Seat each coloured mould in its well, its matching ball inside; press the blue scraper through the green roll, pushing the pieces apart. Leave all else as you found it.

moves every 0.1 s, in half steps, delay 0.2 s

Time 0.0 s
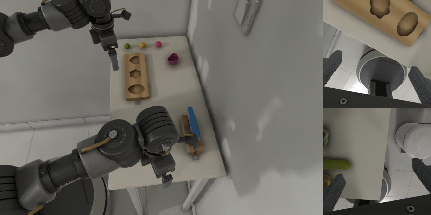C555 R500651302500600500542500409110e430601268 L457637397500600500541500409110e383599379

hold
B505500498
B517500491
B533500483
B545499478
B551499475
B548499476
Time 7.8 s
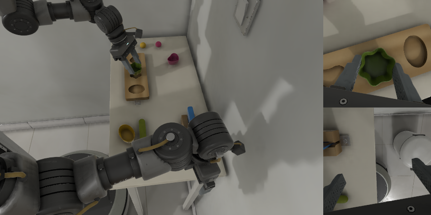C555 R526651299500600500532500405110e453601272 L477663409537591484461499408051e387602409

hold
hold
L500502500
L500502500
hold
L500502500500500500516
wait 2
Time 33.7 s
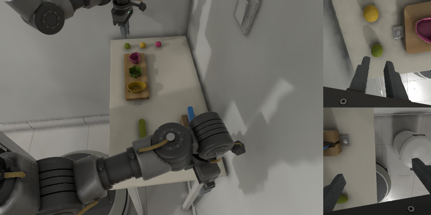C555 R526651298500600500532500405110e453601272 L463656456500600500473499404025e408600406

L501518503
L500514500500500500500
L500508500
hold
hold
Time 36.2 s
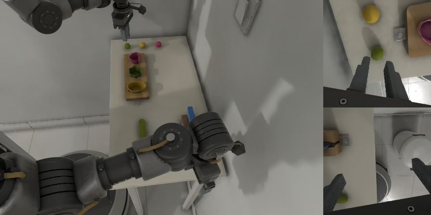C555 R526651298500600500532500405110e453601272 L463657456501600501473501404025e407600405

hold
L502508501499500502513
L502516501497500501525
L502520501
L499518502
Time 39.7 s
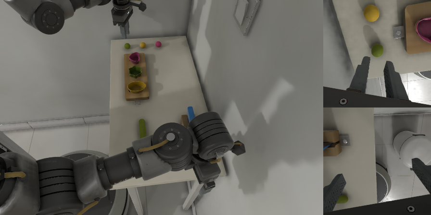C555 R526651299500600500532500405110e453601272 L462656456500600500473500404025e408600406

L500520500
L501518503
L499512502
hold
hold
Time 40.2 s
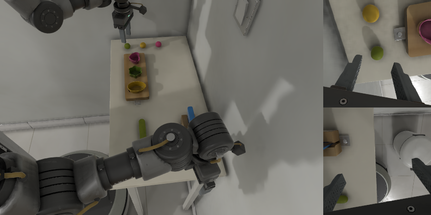C555 R526651299500600500532500405110e453601272 L463660456499600500473500404050e406600408

hold
L501528498499502497500
L501554498
L498556499
L498538499
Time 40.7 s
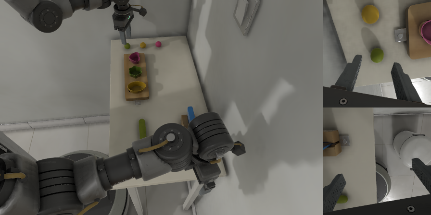C555 R526651298500600500532500405110e453601272 L463665456500600499472500404050e405600410

L499520497
L501506498
hold
L502498501500500500475
L499500502
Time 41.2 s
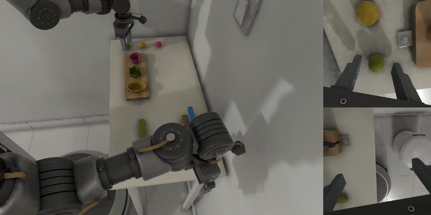C555 R526651298500600500532500405110e453601272 L463670456501600499472500404050e403599412

hold
hold
L501494498
L501472498
L501446498
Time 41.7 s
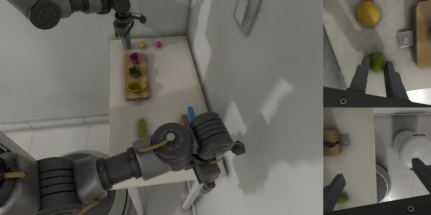C555 R526651298500600500532500405110e453601272 L463670456500600499472499404025e404599412

L500430500
L498434499
L498458499
L500484500
hold
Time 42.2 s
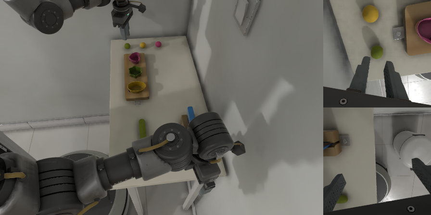C555 R526651298500600500532500405110e453601272 L462656456501600499472500404025e408600405

L500500500
hold
L501500498500492500503
L500500500500476500500
L500502500500464500505
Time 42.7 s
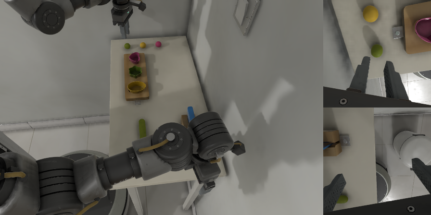C555 R526651298500600500532500405110e453601272 L463656456500600499474499403025e408600405

L500504500500462500500
L500504500500462500500
L500502500500462500500
L500502500502460501504
L500502500502460501500
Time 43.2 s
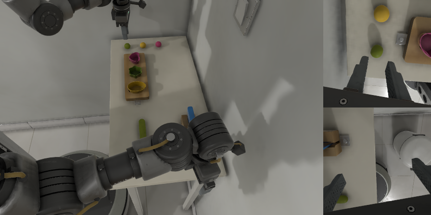C555 R526651298500600500532500405110e453601272 L463657456501600499506499400030e407601405

L500502500500462500500
L500502500500462500500
L500504500500460500504
L500504500500460500500
L500502500500462500500
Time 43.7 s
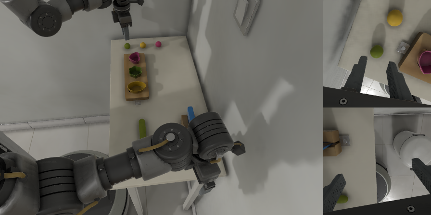C555 R526651298500600500532500405110e453601272 L463657456500600500540500408038e406601404

L500502500500462500500
L500502500500460500505
L500504500500462500500
L500504500500462500500
L498502499500462500500
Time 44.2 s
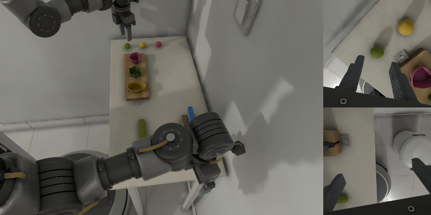C555 R526651298500600500532500405110e453601272 L463658456500600500568500427043e405601404

L498502499500462500504
L500502500500462500500
L500504500500460500500
L500504500500462500500
L500506500500464500503
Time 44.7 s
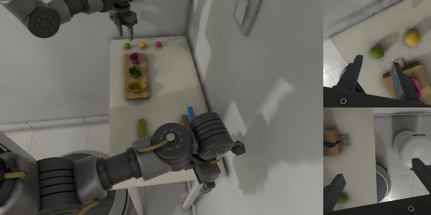C555 R526651298500600500532500405110e453601272 L463659456500600500589500454047e405601404

L500508500500468500500
L500508500500476500500
hold
hold
hold
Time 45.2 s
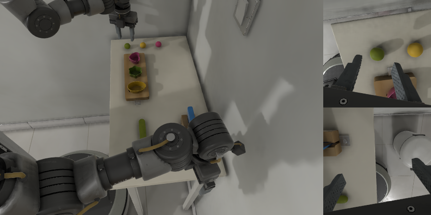C555 R526651298500600500532500405110e453601272 L463661456500600500597500477050e405601404

L500530500
L500556500502502501500
L500558500
L500538500
L500518500
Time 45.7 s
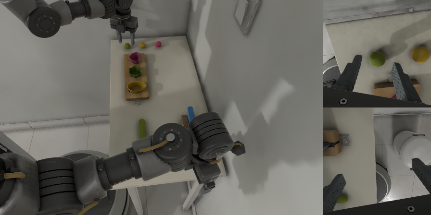C555 R526651298500600500532500405110e453601272 L463669456500600500597500476050e406601404

hold
hold
L500500500500500500475
hold
L500500500
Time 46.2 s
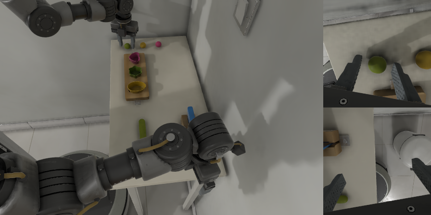C555 R526651298500600500532500405110e453601272 L463671456500600500597500476047e406601405

hold
L498492499
L500464500
L500430500
L500412500
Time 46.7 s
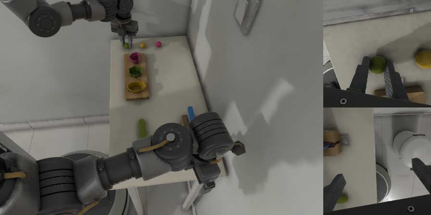C555 R526651298500600500532500405110e453601272 L462668456500600500597500476025e405601404

L500414500
L500444500
L500476500
hold
hold
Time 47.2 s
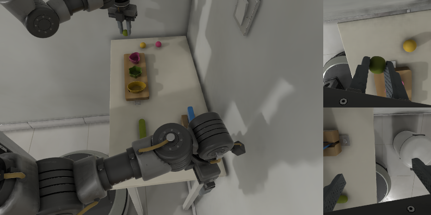C555 R526651298500600500532500405110e453601272 L463652456500600501597500476025e404601404

hold
L510500459
L522500420
L531500392
L533500388
L533502384
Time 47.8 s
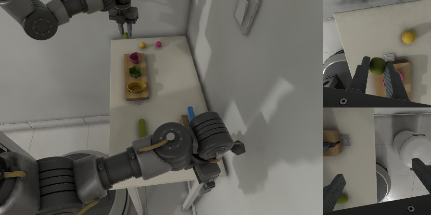C555 R526651299500600500532500405110e453601272 L465652446500600501597500476025e402603399

L531500387
L531502387498500499500
L531506394
L522526425
L512548461
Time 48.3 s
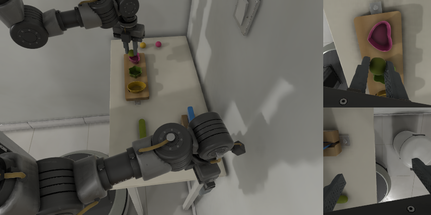C555 R526651298500600500532500405110e453601272 L474653417500600501597500476025e400604393

L503556486
L499548497498500499500
L500528500
hold
L500500500
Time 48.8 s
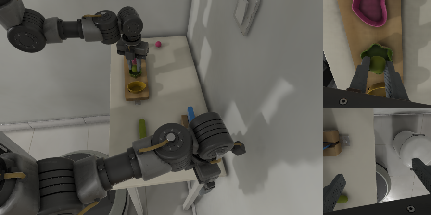C555 R526651298500600500532500405110e453601272 L476664409500600500597500476025e401604389

hold
hold
L500500500500500500506
L500500500
hold
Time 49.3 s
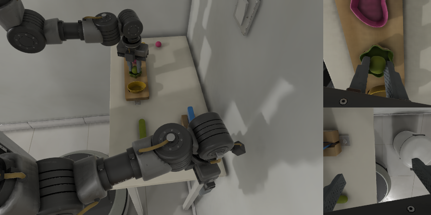C555 R526651298500600500532500405110e453601272 L476664409500600500597500476025e401604389

hold
L503490508
L512472524503502499500
L523468550505506498500
L535480577510508497500
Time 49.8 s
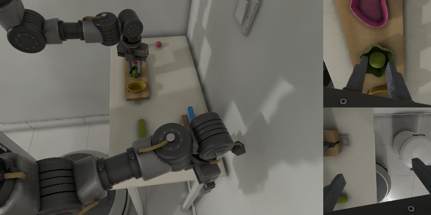C555 R526651298500600500532500405110e453601272 L476663410500600500597500476031e402604390

L544494594512510498509
L549498602512512498500
L547498601510512496512
L545498601510512496500
L546498599511512494504
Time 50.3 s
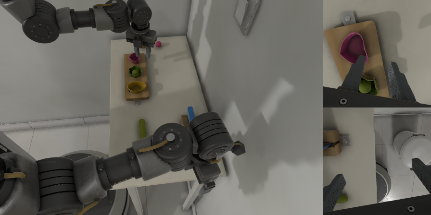C555 R526651298500600500532500405110e453601272 L486659431502600508595501468044e413599402

L546498599513512495500
L543502591510510496503e543464559
L536508580509508495500
L525510556506506496500
L511506526
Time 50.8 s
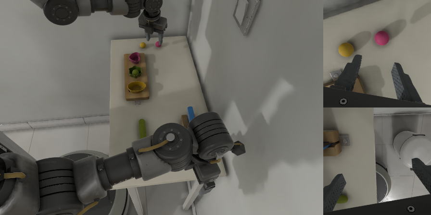C555 R526651298500600500532500405110e453601272 L498660456507598517591500459050e425591416

hold
hold
hold
L501528498
L502556496
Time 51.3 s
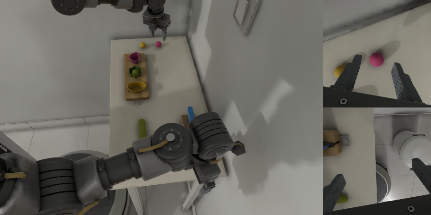C555 R526651298500600500532500405110e453601272 L500661461509598518590500457050e427589418

L502556496
L501536498503502499500
L500516500
hold
hold
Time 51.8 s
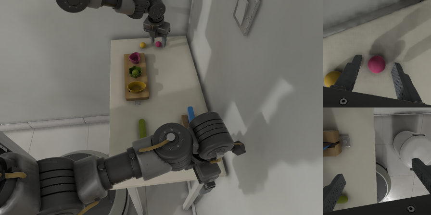C555 R526651298500600500532500405110e453601272 L500671460509598519590500456050e431586418

L500500500498500499474
L500500500
hold
hold
hold
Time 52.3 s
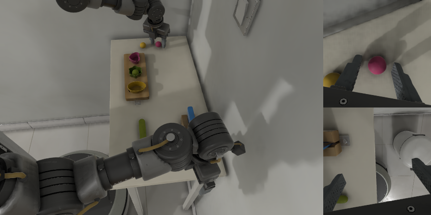C555 R526651298500600500532500405110e453601272 L500671460510598519590500456036e431586418

hold
L500494500
L500464500
L500430500
L500408500
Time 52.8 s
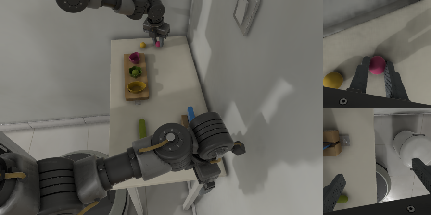C555 R526651298500600500532500405110e453601272 L500669460509598518590500456024e429587418

L498412499
L500444500
hold
hold
hold
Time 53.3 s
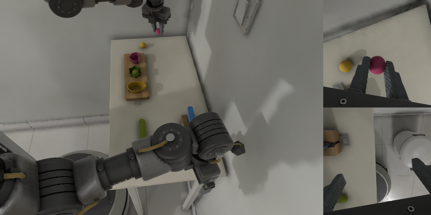C555 R526651298500600500532500405110e453601272 L500652460510598519590499456024e425590417

hold
L476498475497500503500
L452498448491498505500
L435500428486498507500
L431500422486500507500
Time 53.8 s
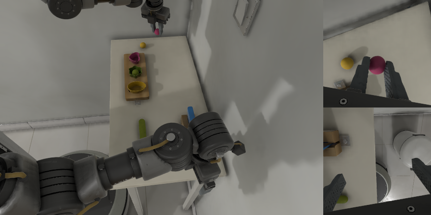C555 R526651299500600500532500405110e453601272 L496652456508598516590500457024e421593414

L429500421486500507500
L428502418486500507500
L432508424486500507500
L439518432486500507500
L460532455
